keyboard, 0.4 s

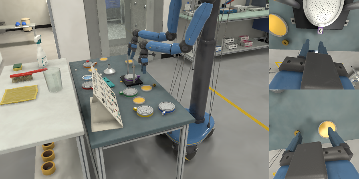R -61 734 2013, -29 95 -11, -34 1 94, 93. L 57 742 1664, -1 100 0, -19 0 98, 34. Base. Camera 822, -1 48 88, 100 2 0

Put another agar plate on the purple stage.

R> a12 f20 w49 i2 l5 L> d23 r7 s52 e15
